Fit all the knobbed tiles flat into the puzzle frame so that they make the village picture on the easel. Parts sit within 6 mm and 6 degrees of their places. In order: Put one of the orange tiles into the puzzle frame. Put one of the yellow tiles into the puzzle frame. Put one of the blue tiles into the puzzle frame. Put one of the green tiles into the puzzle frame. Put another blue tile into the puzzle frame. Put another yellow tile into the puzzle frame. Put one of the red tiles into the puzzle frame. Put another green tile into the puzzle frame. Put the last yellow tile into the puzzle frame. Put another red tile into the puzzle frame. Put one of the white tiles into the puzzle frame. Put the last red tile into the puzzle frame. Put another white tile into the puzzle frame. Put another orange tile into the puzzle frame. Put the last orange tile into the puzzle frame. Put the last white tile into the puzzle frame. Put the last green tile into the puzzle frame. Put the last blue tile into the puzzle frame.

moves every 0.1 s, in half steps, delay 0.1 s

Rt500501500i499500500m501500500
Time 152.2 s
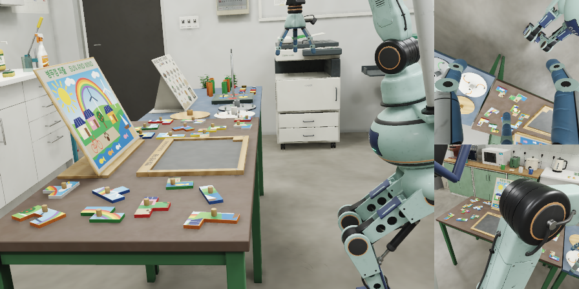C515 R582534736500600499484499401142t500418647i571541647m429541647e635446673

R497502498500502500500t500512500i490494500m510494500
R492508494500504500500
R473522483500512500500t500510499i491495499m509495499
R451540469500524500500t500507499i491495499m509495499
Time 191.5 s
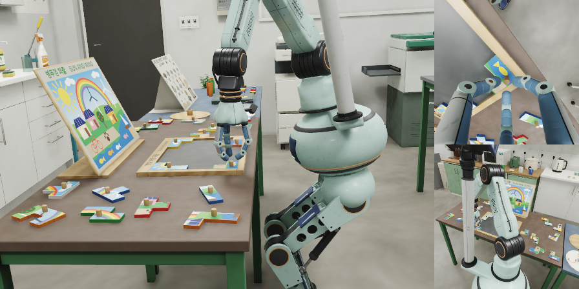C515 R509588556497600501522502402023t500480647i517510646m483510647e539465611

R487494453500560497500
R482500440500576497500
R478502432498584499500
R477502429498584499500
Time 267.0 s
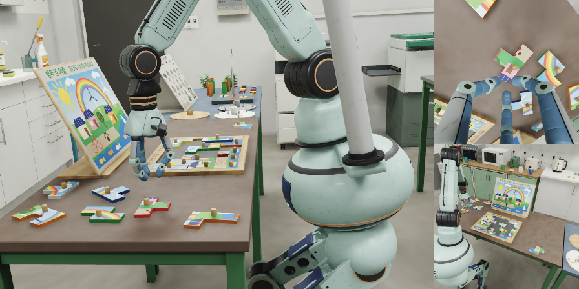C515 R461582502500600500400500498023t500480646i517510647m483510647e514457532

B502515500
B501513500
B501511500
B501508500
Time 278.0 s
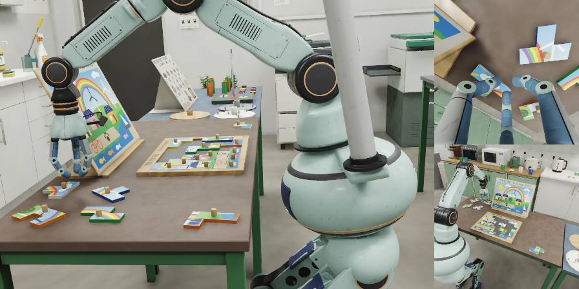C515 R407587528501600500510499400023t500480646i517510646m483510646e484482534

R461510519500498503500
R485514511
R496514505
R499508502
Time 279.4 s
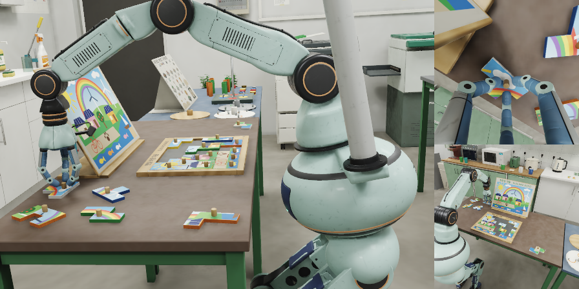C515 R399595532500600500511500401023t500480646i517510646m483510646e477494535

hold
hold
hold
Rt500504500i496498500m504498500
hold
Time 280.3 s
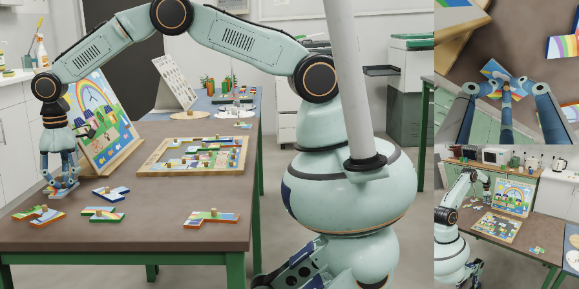C515 R399596532500600500511500401013t500485646i513507647m487508647e477494535

Rt500499500i496498500m501500500
Rt500503499i496498498m505497498
Rt500509496i489493493m512493493
Rt500512494i486492491m515491490
R500496500
R500488500i487493492
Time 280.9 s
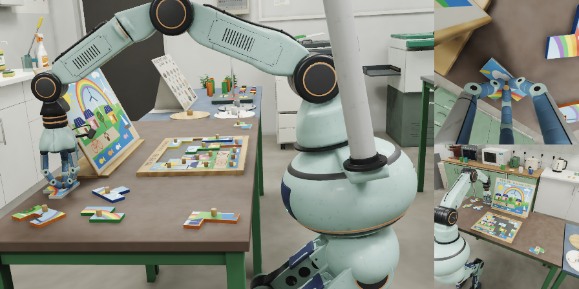C515 R399596532500600500511500401007t500488646i510505646m490506646e477494535

R500474500m513492492
R500454500
R507448497500508500500
R520460490500524500500
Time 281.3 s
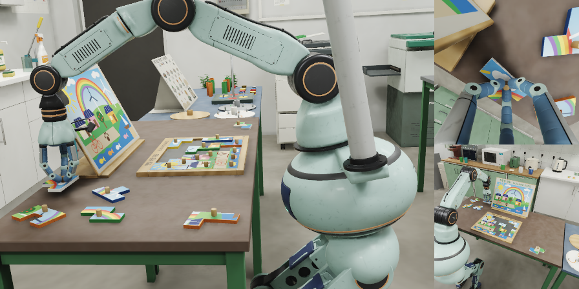C515 R399590532500600500511500401007t500488646i510506646m490506646e479491535

R540476482500544500500
R564488477500564500500t500511494i487492491m514491491
R583496481498578499500
R593500491498586499500t500512493i485491489m516490489
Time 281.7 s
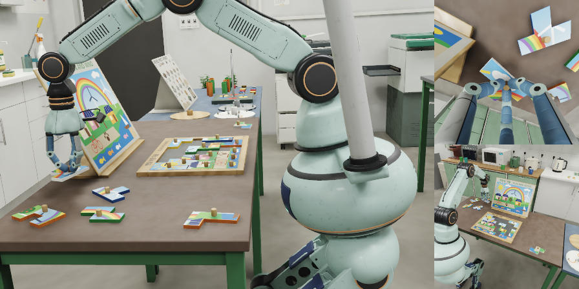C515 R408584529499600500479500402007t500488646i509505646m490506646e485481534

R594500506498588499500t500514493i483490489m518489488
R591498524498586499500t500515492i482489488m519488487
R584500544498586499500
R574500561500586497500
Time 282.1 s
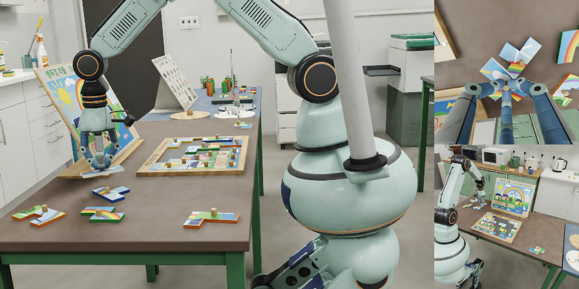C515 R429584530499600500423499436006t500488646i509505646m490506646e498467535

R566500573500586497500
R554500579498586499500
R548500584500586500500
R544498589501586498500
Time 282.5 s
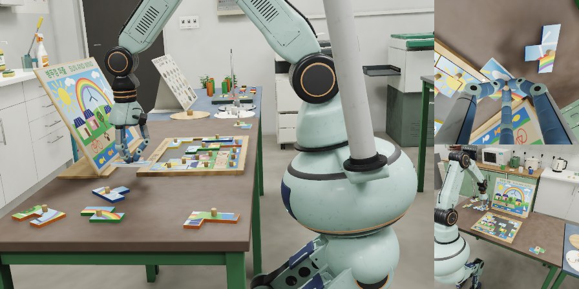C515 R443584545499600499400499497006t500488646i509505646m490506646e506460541

R539498590501586498500
R533500591500586500500
R532500592500586500500
R529500593501584498500
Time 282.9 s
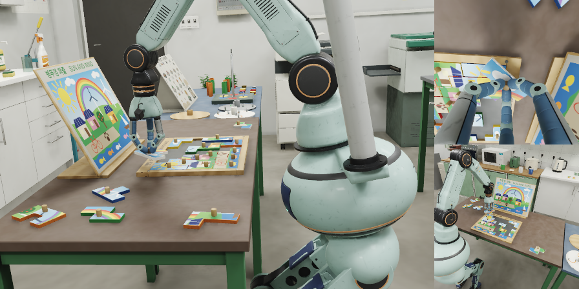C515 R452584565499600500420500560006t500488646i509505646m490506646e510458548

R527500586501580498500
R523502574500574500500
R516512553502554501500
R508528530503530500500
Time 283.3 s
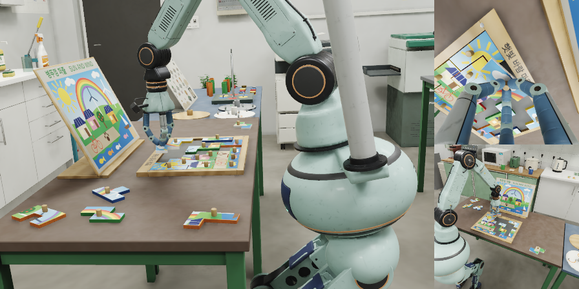C515 R458584584500600499469500595006t500488646i509505646m490506646e511459555

R502534511501514498500t500513493i486491491m515489490
R500528503t500510495i489493493m512491492
R502518501
hold
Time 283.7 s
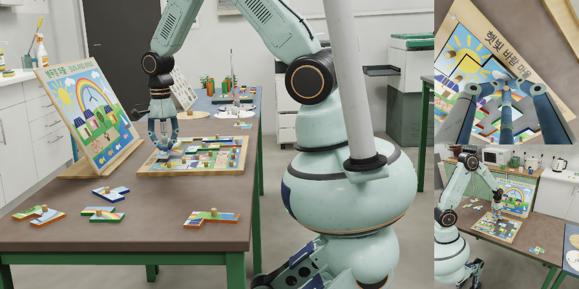C515 R459590588500600500484500599007t500488646i509505646m490505646e508462558

R500502500
hold
hold
R497500498498500496500
R494502498496498492500
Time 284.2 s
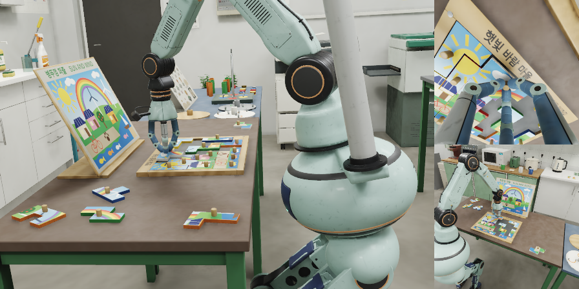C515 R459591588500600500483500599007t500488646i510505646m490505646e507462558

R494504501497498493500
R497506500
R500508500
R501510498
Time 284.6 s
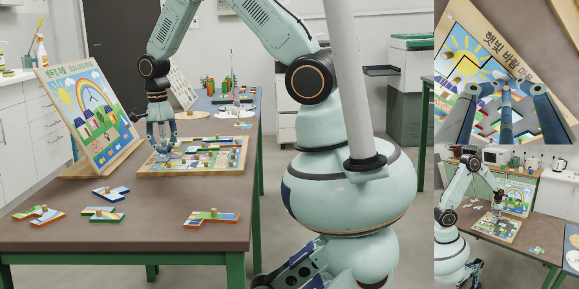C515 R458592588504600499483502598007t500488646i510505646m490505646e505464559

R500512497
R500510497
hold
hold
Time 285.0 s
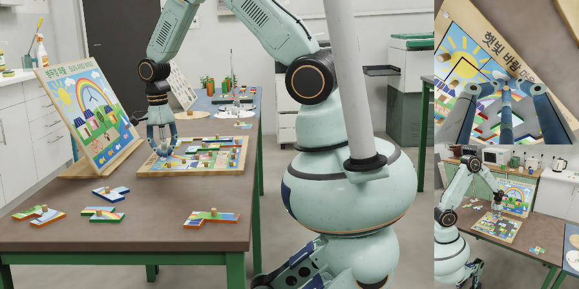C515 R458594587504600499483502598007t500488646i510505646m490505646e504465559

R498502499t500509496i491494495m510492494
Rt500503498i497498498m504497498
Rt500499500i501501500m499501500
Rt500497500i503502500m497502500
Rt500495500i504502500m496502500
Rt500494500i506503500m494503500
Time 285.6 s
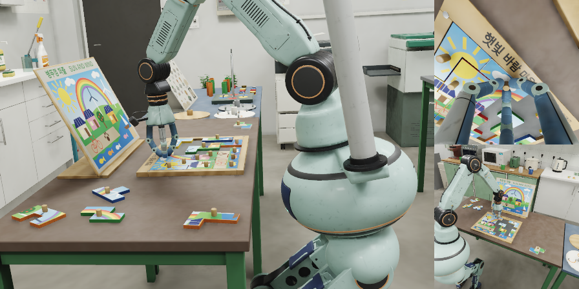C515 R458594587504600499483502598012t500486646i512507646m488507646e504465559

Rm496502500
Ri503502501
R500498500
R500486500
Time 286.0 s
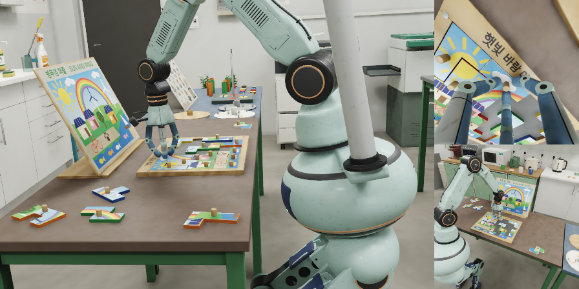C515 R458594587504600499483502598022t500480646i517509646m483509646e504465559

R500474500
R497468493500498500500
R492468484500494500500
R475478460500486500500
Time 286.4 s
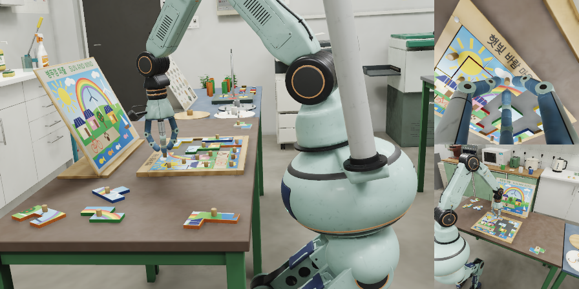C515 R458589586504600499481502598023t500480646i517510647m483509646e506463558

R458492432500478500500
R444500410500472500500
R435502396499468502500
R432502389499466502500
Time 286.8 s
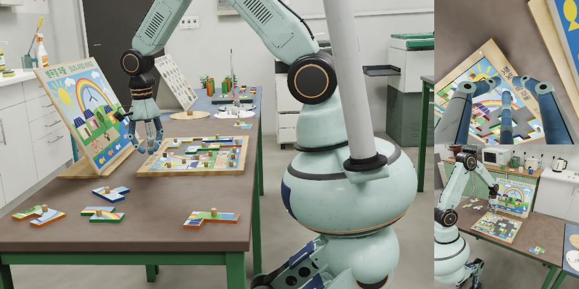C515 R448587570504600500464501593023t500480646i517510647m483509646e505463552

R431500388499468502500
R431500388499468502500
R432500389498468503500
R434500390498468503500
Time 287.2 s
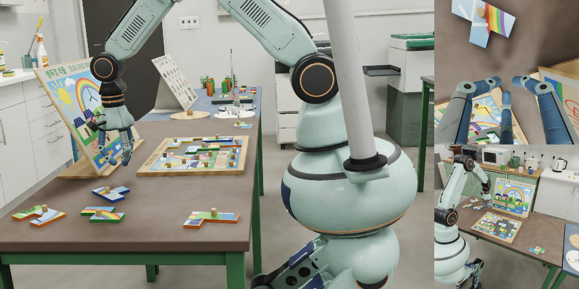C515 R432587545503600501442501581023t500480646i517510647m483509646e498467542

R432500389498468503500
R432500389499466502500
R432500389499466502500
R433500392498468503500
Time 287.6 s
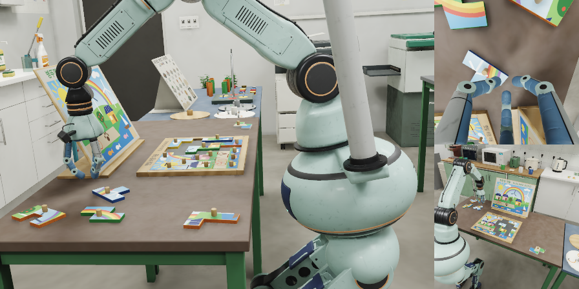C515 R418587521502600501423501564023t500480646i517510647m483509646e490476532

R434502393498470503500
R440502402498470503500
R450502419499474502500
R468506449499482502500
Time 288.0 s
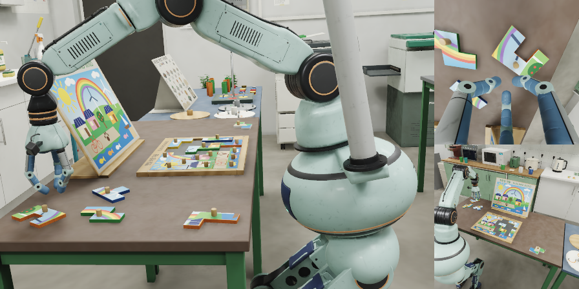C515 R404587498501600501410500544023t500480646i517510647m483509646e482489521

R483514475499490502500
R494514491
R500510497
R500506500
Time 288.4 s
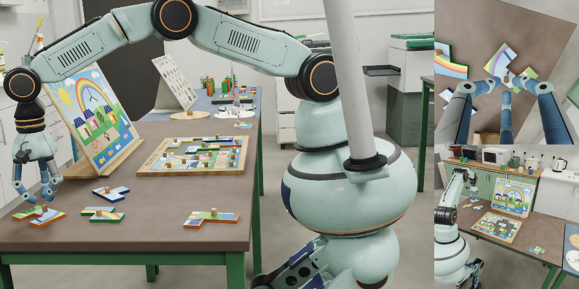C515 R401589493500600500408500539023t500480646i517510647m483509646e478497517

hold
hold
hold
R500504503
R502508504
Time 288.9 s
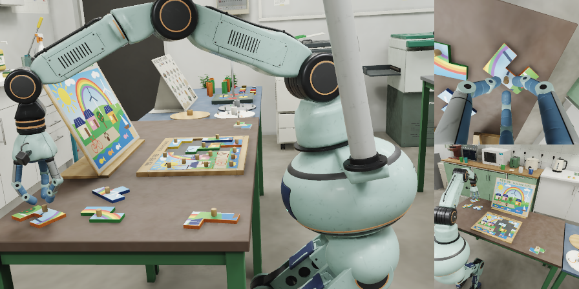C515 R401590493500600500408500539023t500480646i517510647m483509646e478497517

R503516502
R502520501
R500520500
R500516500
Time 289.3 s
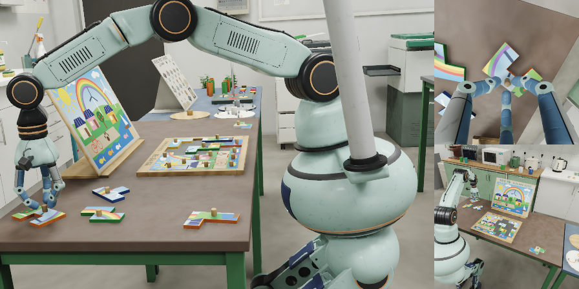C515 R401593493500600500408500539023t500480646i517510647m483509646e478497517

hold
hold
hold
Rt500504500i496497500m504498500
hold
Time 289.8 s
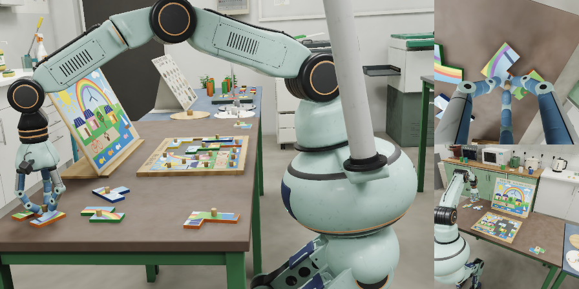C515 R401595494500600500408500539023t500480646i517510647m483509646e477498517

Rt500504500i495497500m504498500
Rt500504501i495498500m504498500
Rt500504501i495498500m504498500
Rt500505500i495497500m504498500
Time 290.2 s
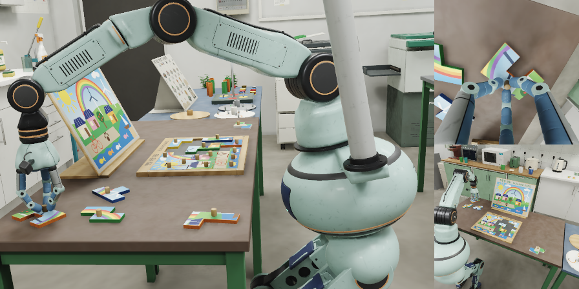C515 R401595493500600500408500539013t500485646i512507647m488507647e478498517

Rt500506500i499500500m500500499
Rt500504498i494497497m506497497
R500502500t500509494i486492491m514492492
Rt500514491i479487486m521488487
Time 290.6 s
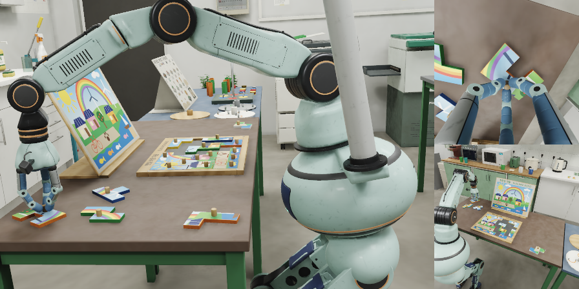C515 R401595493500600500408500539009t500489648i511507648m488507647e478498517

R500496500t500516491i479488485m521488486
R500490500
R500474500
R500456500
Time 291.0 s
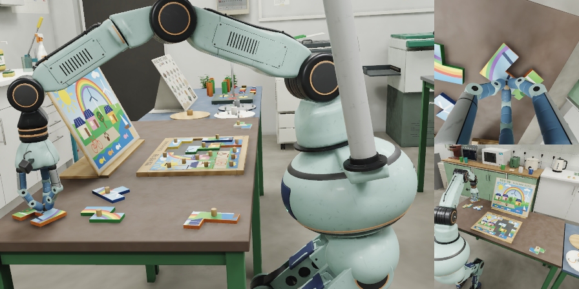C515 R401594494500600500408500539006t500489646i510505647m490506646e478498517

R512452501500508500500
R529460501500520500500
R555476513500536500500
R584490531500554500500
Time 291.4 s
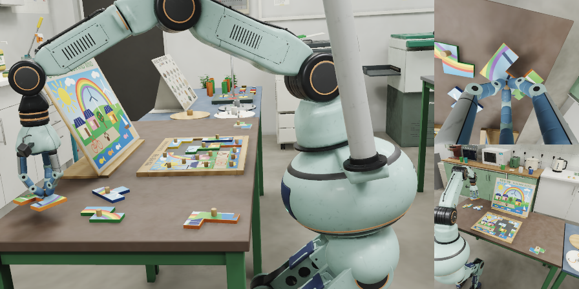C515 R404585494500600500411500545006t500489646i509505647m490506646e481490518

R598496556498568499500
R598498576498574499500
R590500590500572497500
R584500598500572497500
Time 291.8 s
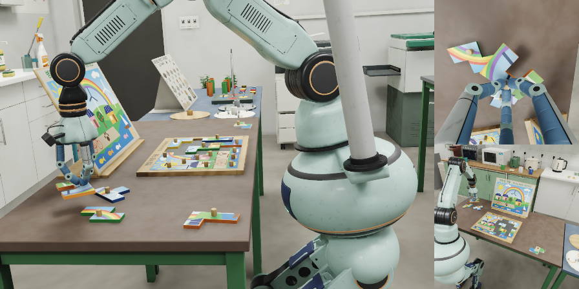C515 R424584505499600500442500581006t500489646i509505647m490506646e493472525

R576500602501572498500
R574500606501572498500
R571500610501574498500
R567498613501574498500
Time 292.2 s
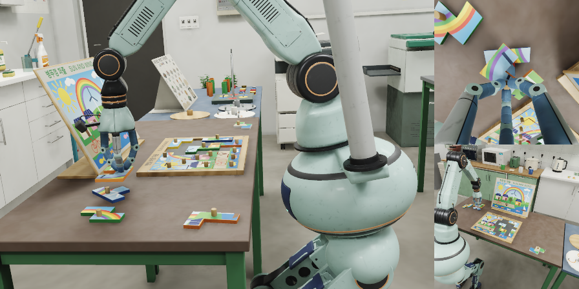C515 R441584528500600500494500600006t500489646i509505647m490506646e505461535

R564500613501572498500
R563500615501572498500i479490486m521489486
R560500615501572498500
R560500615501574498500
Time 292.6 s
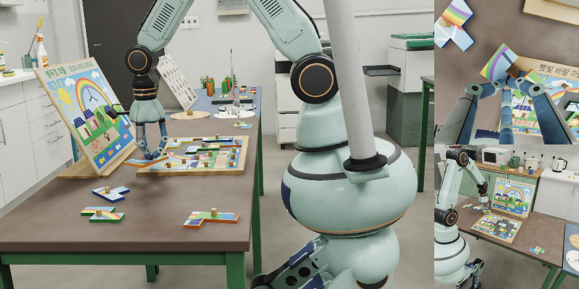C515 R456584552500600500548501588006t500489646i509505647m490506646e513456543

R559500617501572498500
R559500617501572498500
R553500610501570498500
R547500596501562498500
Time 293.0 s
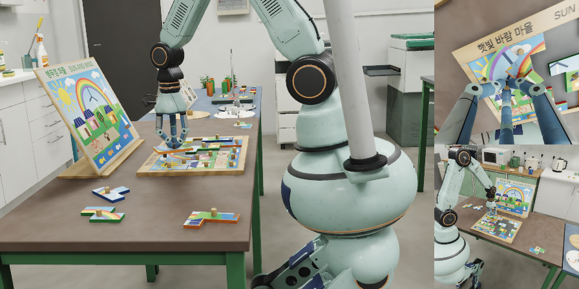C515 R469584578500600499588501548006t500490646i509505647m490506646e518454551

R534510572501548498500
R518524543503530500500
R506530519503512500500
R501528506501504498500
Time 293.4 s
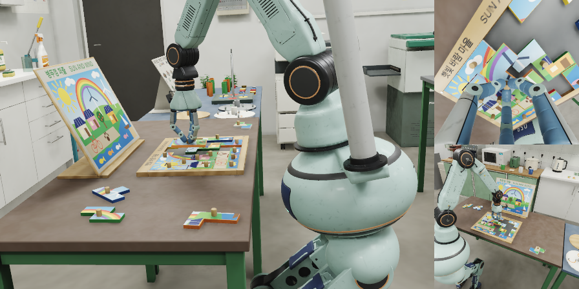C515 R477586594500600499599500513006t500490646i509505647m490506646e518456558

R500520500
R500510500
hold
hold
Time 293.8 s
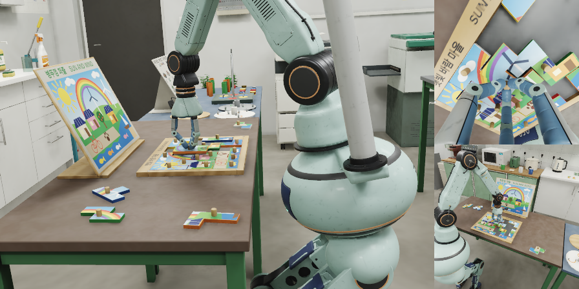C515 R477591594500600499599500511006t500490646i509505647m490506646e515458560

R497500500501502498500
R494500501500502497500
R496502502500502497500
R499504502
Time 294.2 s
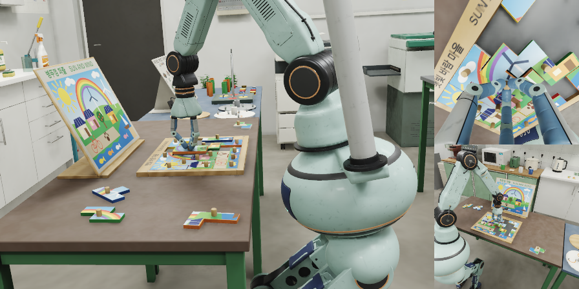C515 R476591594502600500599499510006t500490646i509505647m490506646e515458560

R500508500
R500510500
R500512500
R501510498500498500500t500514492i478491486m521490486
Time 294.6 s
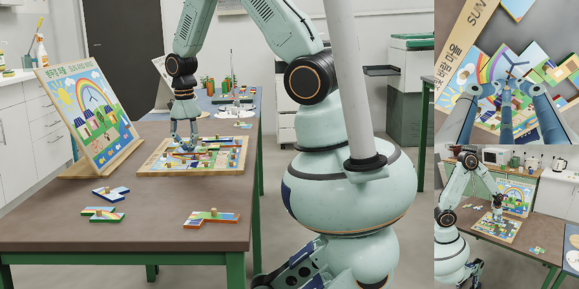C515 R476592594502600500600498509006t500490646i509505647m490506646e513459561

hold
hold
R500500500
hold
Rt500511494i483493490m516492490
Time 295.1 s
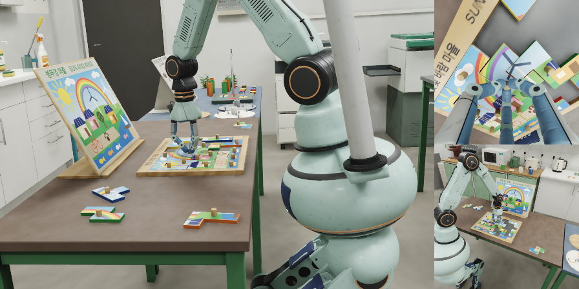C515 R476594594502600500599498510007t500489646i510506647m489506647e513460561

Rt500504498i494497497m506497497
Rt500499500i501500500m499500500
Rt500497500i503501500m498501500
Rt500495500i504502500m496502500
Rt500492500i507504500m494504500
Rt500494500i505503500m495503500
Rt500497500m498501500
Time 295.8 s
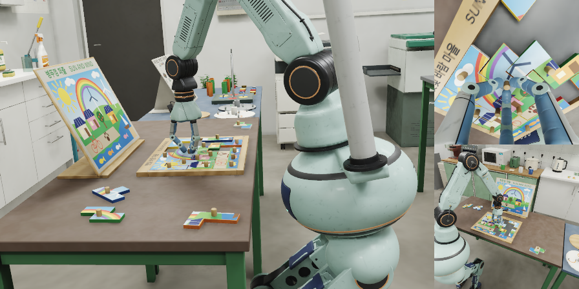C515 R476594594502600500599498510017t500483646i514508647m485508647e513460561

R500498500
R500488500
R498476499
R500470493500496500500
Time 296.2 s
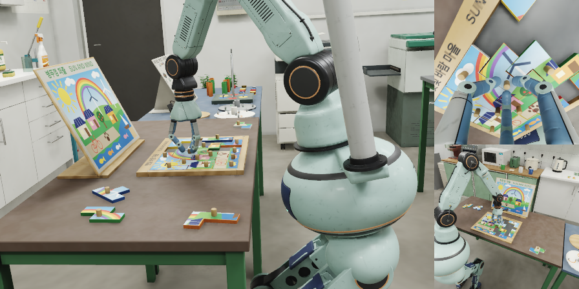C515 R476593594502600500599498510023t500480646i517510647m483510647e513459561

R502472480500492500500
R502482450500480500500
R504494419500470500500
R506500396500464500500
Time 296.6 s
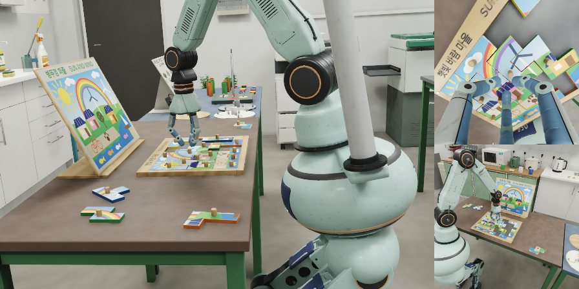C515 R477587589502600500598498518023t500480646i517510647m483510647e517455556

R510500381499460502500
R512500375497458500500
R513500376498456499500
R514502375497456500500
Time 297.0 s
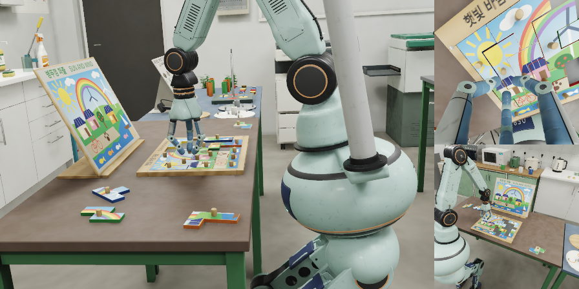C515 R479587564501600501589498546023t500480646i517510647m483510647e522451546

R517502374497458500500
R519500375497458500500
R521500372497458500500
R523500376497458500500
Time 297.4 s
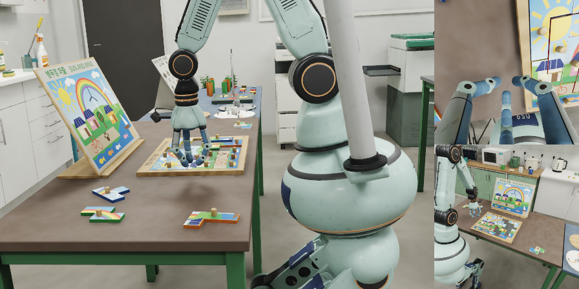C515 R483587537501600502568498573023t500480646i517510647m483510647e526449538

R524500374497458500500
R527500374496458499500
R529502375496458499500
R530502376497458498500
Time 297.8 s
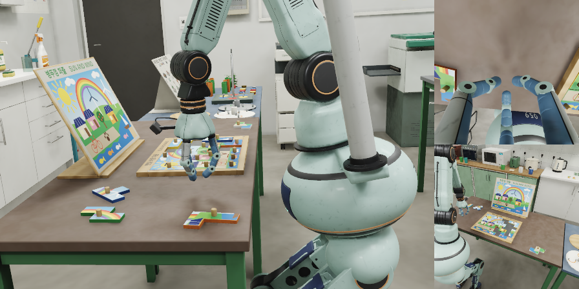C515 R487587513500600502546498589023t500480646i517510647m483510647e527449531

R529500378497458498500
R527500391497460500500
R526502410497466500500
R518508441497478498500
